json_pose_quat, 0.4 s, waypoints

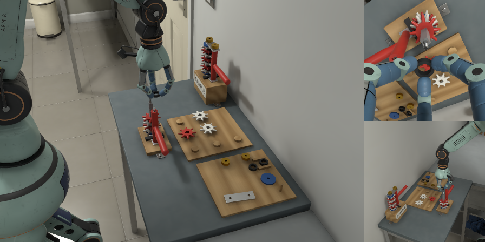R 361 58 176, 2 0 -100, 86 51 2, 21, tips 0 -18 146, 16 9 147, -16 9 146. Base. Camera 172 -846 771, 23 76 -61, 96 -29 0
{"arm": {"position": [0.361, 0.058, 0.176], "rotation": [0.010, 0.496, 0.868, 0.005], "gripper": 0.021, "thumb": [0.000, -0.018, 0.146], "index": [0.016, 0.009, 0.147], "middle": [-0.016, 0.009, 0.146]}, "base": [0.000, 0.000, 0.000]}

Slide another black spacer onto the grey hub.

{"arm": {"position": [0.346, 0.069, 0.173], "rotation": [0.005, 0.496, 0.868, 0.004], "gripper": 0.006, "thumb": [0.000, -0.016, 0.146], "index": [0.013, 0.006, 0.145], "middle": [-0.013, 0.007, 0.145]}}
